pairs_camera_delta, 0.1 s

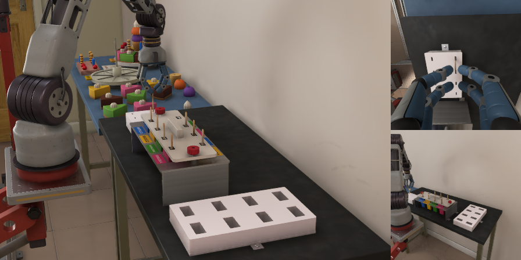R -143 -144 2012, 2 94 35, 95 -12 28, 8, tips 18 -12 145, 18 12 145, -18 12 145, -18 -13 145. Camera 698, -1 -94 -35

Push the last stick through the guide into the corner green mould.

position x=+0 y=+12 z=+4 grip=+6 thumb thumb_x=+0 thumb_y=-3 thumb_z=+1 index index_x=+0 index_y=+2 index_z=+1 middle middle_x=+0 middle_y=+2 middle_z=+1 ring ring_x=+0 ring_y=-3 ring_z=+1
